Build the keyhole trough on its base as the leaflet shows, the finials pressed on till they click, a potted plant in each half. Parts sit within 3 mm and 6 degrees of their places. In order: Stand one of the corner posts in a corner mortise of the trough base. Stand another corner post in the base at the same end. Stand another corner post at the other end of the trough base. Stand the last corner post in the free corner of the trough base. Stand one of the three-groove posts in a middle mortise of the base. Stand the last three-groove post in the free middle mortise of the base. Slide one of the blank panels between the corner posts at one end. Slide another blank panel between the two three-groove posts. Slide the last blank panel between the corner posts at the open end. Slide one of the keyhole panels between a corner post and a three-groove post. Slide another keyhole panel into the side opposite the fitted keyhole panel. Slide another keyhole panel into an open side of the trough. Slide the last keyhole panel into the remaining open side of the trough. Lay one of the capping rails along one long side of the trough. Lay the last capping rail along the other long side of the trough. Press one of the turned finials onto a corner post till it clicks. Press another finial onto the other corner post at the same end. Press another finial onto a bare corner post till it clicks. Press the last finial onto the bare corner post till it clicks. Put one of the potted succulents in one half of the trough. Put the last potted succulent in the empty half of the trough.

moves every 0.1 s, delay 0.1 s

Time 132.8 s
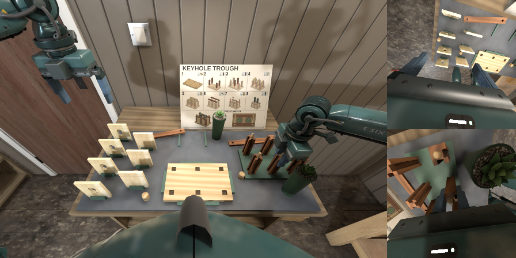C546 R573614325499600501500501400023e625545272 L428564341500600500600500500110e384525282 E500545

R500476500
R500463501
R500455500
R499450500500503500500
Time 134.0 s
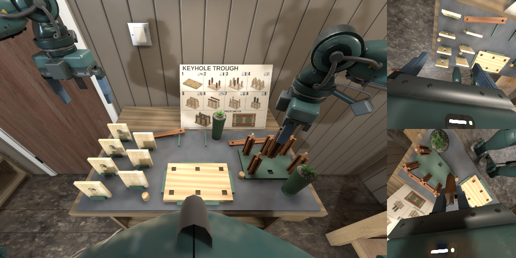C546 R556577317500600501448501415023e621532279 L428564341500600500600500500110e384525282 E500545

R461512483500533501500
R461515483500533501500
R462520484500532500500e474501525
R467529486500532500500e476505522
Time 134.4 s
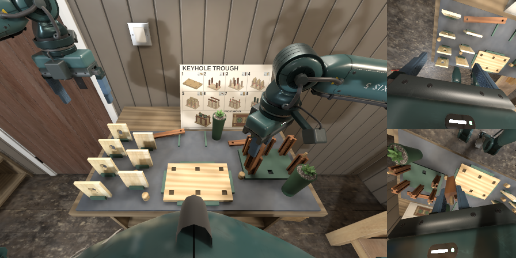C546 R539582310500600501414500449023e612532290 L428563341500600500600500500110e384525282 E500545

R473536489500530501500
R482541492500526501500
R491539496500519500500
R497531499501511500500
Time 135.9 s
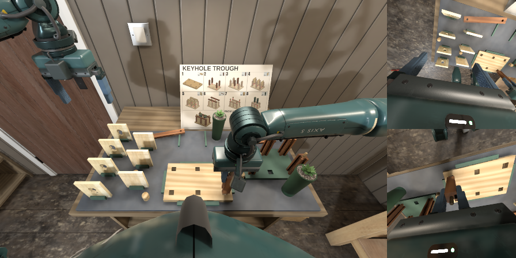C546 R527608305500600500400500500023e601543298 L428564341500600500600500500110e384525282 E500545

R500506500
R500507500
R500508500
R500508500
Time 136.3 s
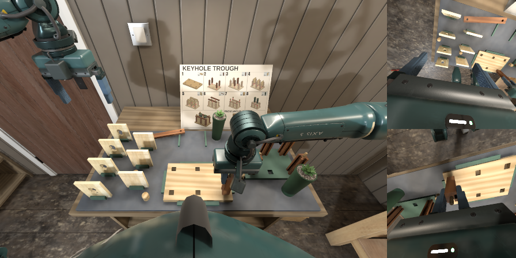C546 R527611305499600500400499500023e602544298 L428564341500600500600500500110e384525282 E500545

R500506500
R500503500
R500502500
hold
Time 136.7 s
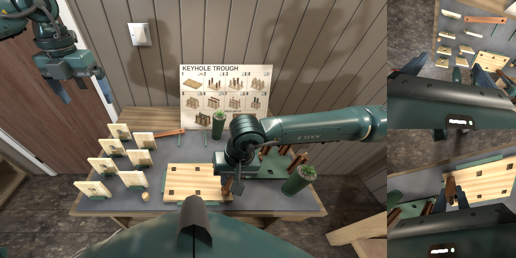C546 R527613305499600500400499500023e601546298 L428564341500600500600500500110e384525282 E500545

hold
R500500500500500500518
hold
hold
hold
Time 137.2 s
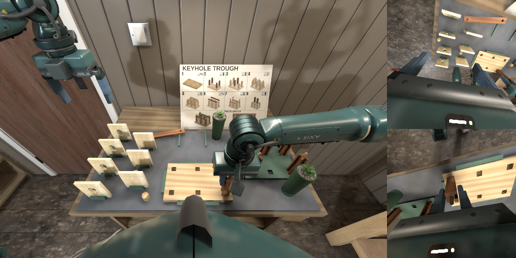C546 R527613305499600500400499500034e601546298 L428564341500600500600500500110e384525282 E500545

hold
hold
R500485500
R501470501
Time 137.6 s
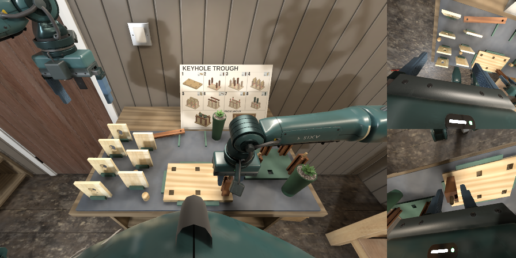C546 R527612305499600500400499500041e601546298 L428564341500600500600500500110e384525282 E500545

R507464505
R516467511e513479491 Le500500500
R527476520
R536487526
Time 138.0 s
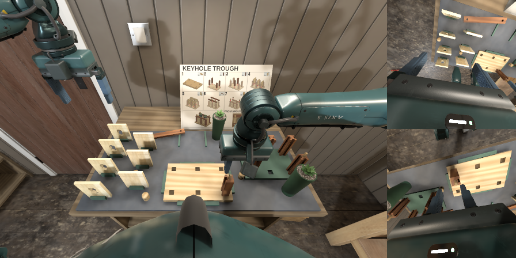C546 R532598308499600501400499500041e605538296 L428564341500600500600500500110e384525282 E500545

R541493529
R540494529500500499500
R534498525
R527503520
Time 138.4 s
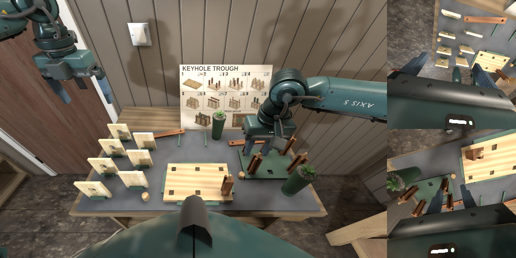C546 R548594320499600500400499500041e615537287 L428564341500600500600500500110e383525282 E500545

R517510512
R507514505
R501511501
hold
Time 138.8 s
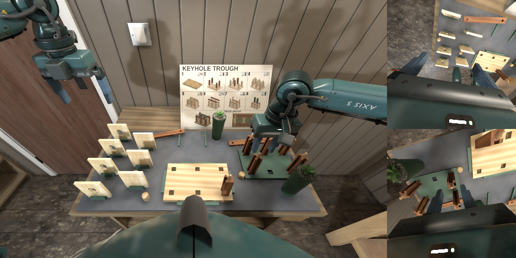C546 R554599325499600500400499500041e618538284 L428564341500600500600500500110e383525282 E500545

R500501500
hold
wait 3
R500510500
R499521500
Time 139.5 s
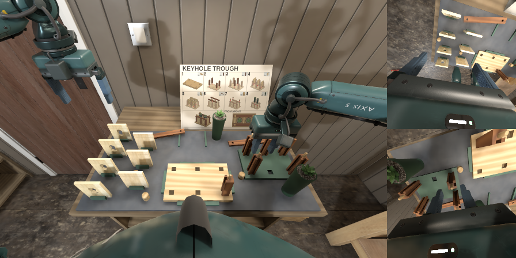C546 R554600325500600501400500500041e618539284 L428564341500600500600500500110e384525282 E500545

R500527499500500499500
R500526500
R500522500e498506502
R500516500e499504501
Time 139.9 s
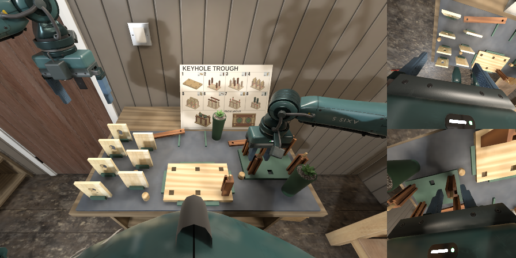C546 R554611325500600500400500500041e617543285 L428564341500600500600500500110e384525282 E500545

R500508500e499501501
R500503500
hold
hold
R500500500500500500460
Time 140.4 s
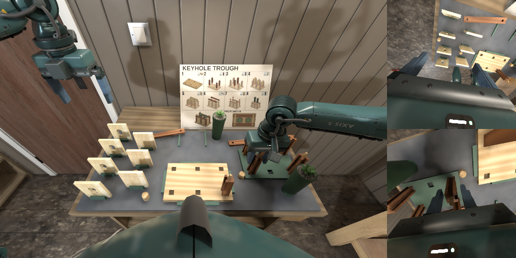C546 R554614325500600501400500500041e616543285 L428563341500600500600500500110e384525282 E500545

R500500500500500500460
R500500500500500500460
hold
hold
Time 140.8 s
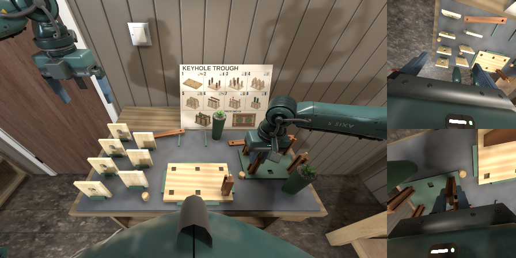C546 R554614325500600501400500500024e616543285 L428563341500600500600500500110e384525282 E500545

hold
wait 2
R500490500
R499480500
R492474501
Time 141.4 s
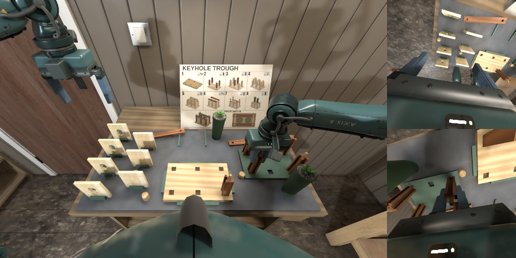C546 R554611325500600501400500500023e616543285 L428563341500600500600500500110e384525282 E500545

R483474501
R470481503
R460490504
R456496504
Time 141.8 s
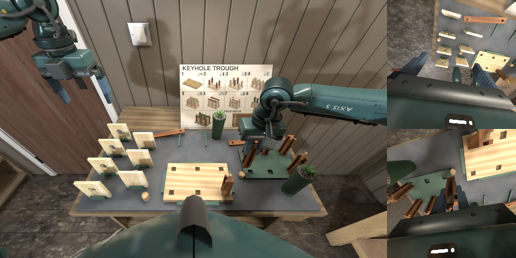C546 R545602325500600501400500500023e612539289 L428563341500600500600500500110e384525282 E500545

R458498504
R468504503500500501500
R477511502e481502512
R488515502e490504506
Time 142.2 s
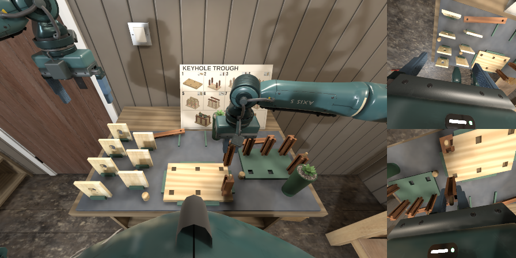C546 R529602327500600500400500500023e600540300 L428563341500600500600500500110e384525282 E500545

R496514501
R500509500 L500501500
R500504500
R500501500
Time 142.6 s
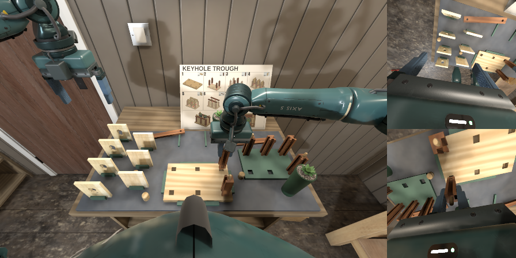C546 R527607327500600500400500500023e597542301 L428564341500600500600500500110e383525282 E500545

hold
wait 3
R500501500
R501503500
R501505500
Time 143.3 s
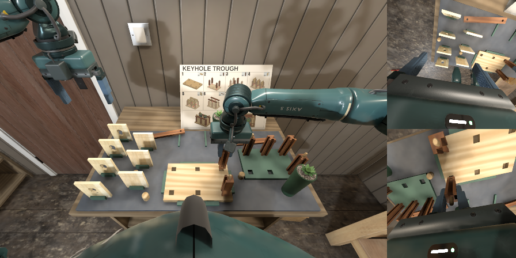C546 R527608327500600500400500500023e597543301 L428564341500600500600500500110e384525282 E500545

R500506500
R500507499
R500508499
R500507500
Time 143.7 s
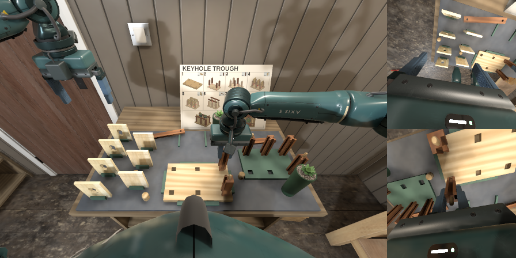C546 R527610327500600500400500500023e597544301 L428564341500600500600500500110e384525282 E500545

R500506501
R500504500
hold
hold
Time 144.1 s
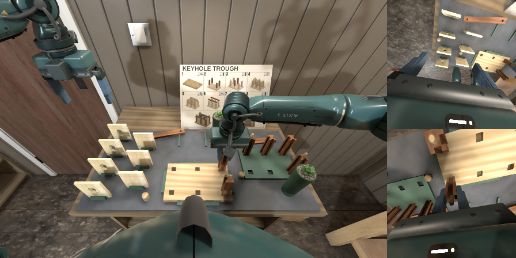C546 R527613327500600500400500500023e596545301 L428564341500600500600500500110e384525282 E500545

hold
R500501500500500500518
hold
R500500500
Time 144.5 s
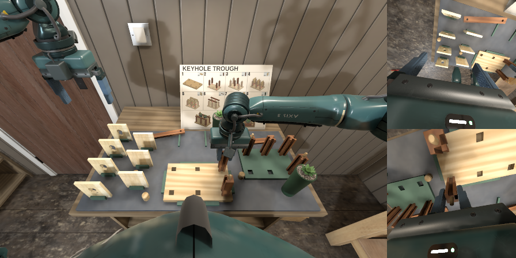C546 R527613327500600501400500500032e596545301 L428564341500600500600500500110e384525282 E500545

hold
hold
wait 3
R500485500
R501469501
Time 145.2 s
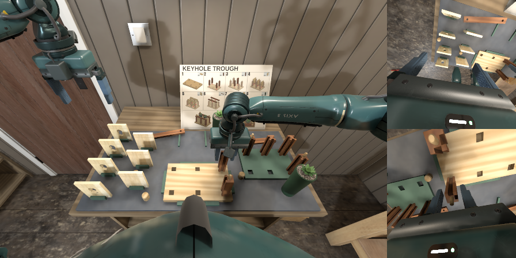C546 R527613327500600500400500500041e596545301 L428564341500600500600500500110e384525282 E500545

R507459505
R514458509
R525467517
R535480524
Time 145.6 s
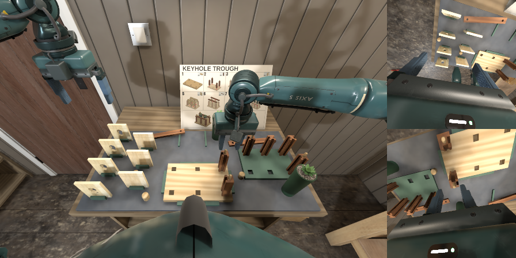C546 R530597329500600501400500500041e599538300 L428564341500600500600500500110e384525282 E500545

R540492528
R541501528
R536507524
R528511519
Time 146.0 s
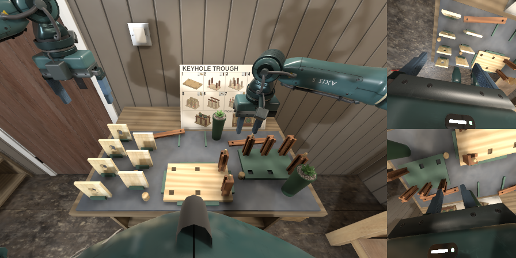C546 R546592340500600500400500500041e606537295 L428564341500600500600500500110e384525282 E500545

R516515511
R507516505
R502510501e500501501
R501504500e499498501
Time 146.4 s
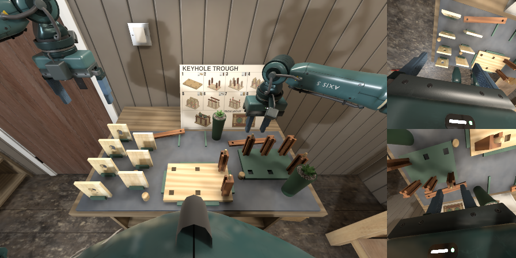C546 R554598346500600500400500500041e608539293 L428564341500600500600500500110e383525282 E500545

hold
hold
hold
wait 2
R499511500
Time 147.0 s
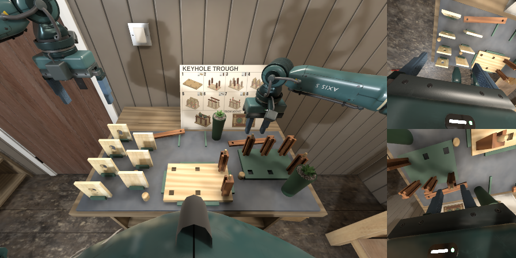C546 R554599346500600501400500500041e608539293 L428564341500600500600500500110e384525282 E500545

R499522500
R500527500500501500500
R500526501
R500521500
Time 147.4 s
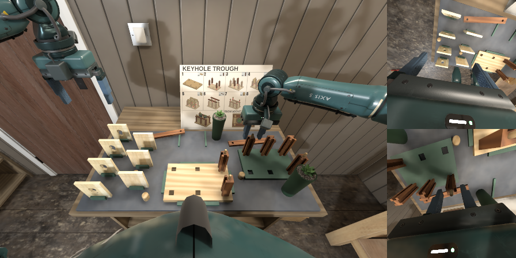C546 R554608346500600500400500501041e608542294 L428564341500600500600500500110e384525282 E500545

R500516500
R500508500
R500504500
hold
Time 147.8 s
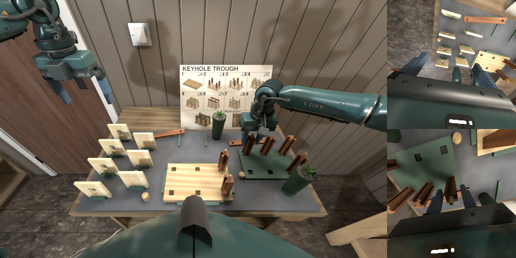C546 R554614346500600501400500501041e607545294 L428564341500600500600500500110e384525282 E500545

R500500500
R500499500500500500460
R500499500500500500460
R500500500500500500461
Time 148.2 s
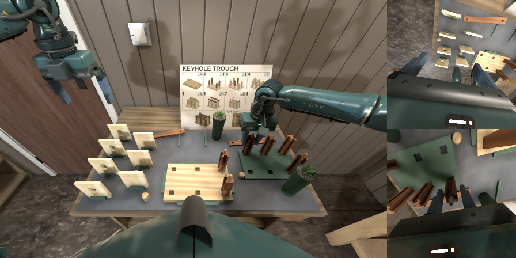C546 R554614346500600501400500501034e607545294 L428564341500600500600500500110e384525282 E500545

hold
hold
hold
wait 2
R500488500500498500500
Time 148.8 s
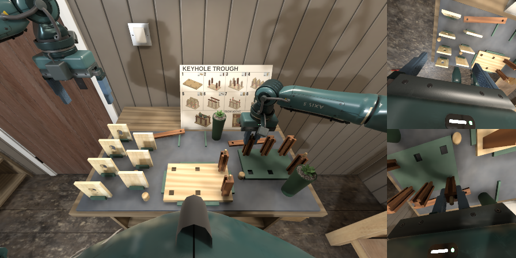C546 R554614346500600501400500501023e607545294 L428564341500600500600500500110e384525282 E500545

R497475499500495500500
R485471496500489500500
R472476493500483500500
R458486490500476499500
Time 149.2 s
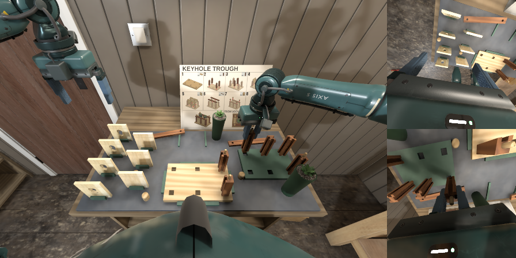C545 R550605345500600501401500489023e607542294 L428564341500600500600500500110e383525282 E500545

R449494488500471500500e473494519
R446498486500468500500
R447498486500466500500
R448499486500465500500
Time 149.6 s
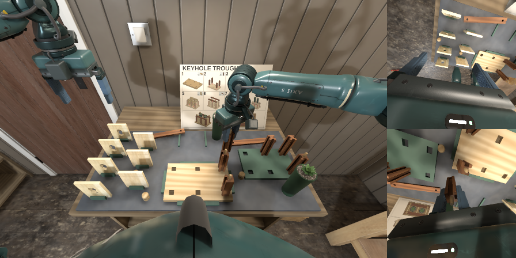C546 R528601339500600501415501447023e596539302 L428564341500600500600500500110e384525282 E500545

R449499487499466500500
R448499487499466500500
R447499487500466501500
R447498486500468501500
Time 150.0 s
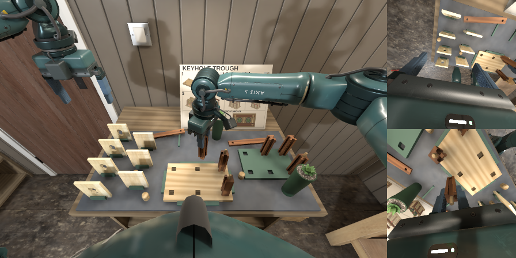C546 R506601333501600500453501412023e579540309 L428564341500600500600500500110e384525282 E500545

R448499486500471501500
R455503489500476500500
R466508492500482500500
R481514495500489501500
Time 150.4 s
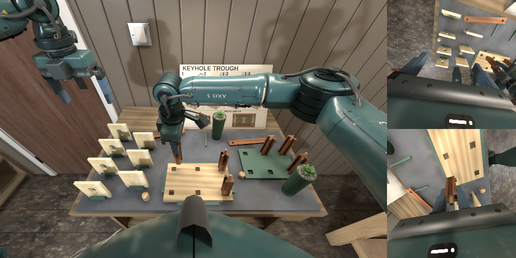C546 R485602328501600500492500400023e560541312 L428564341500600500600500500110e384525282 E500545

R492517498501494501500
R498512499
R500505500500499500500
hold
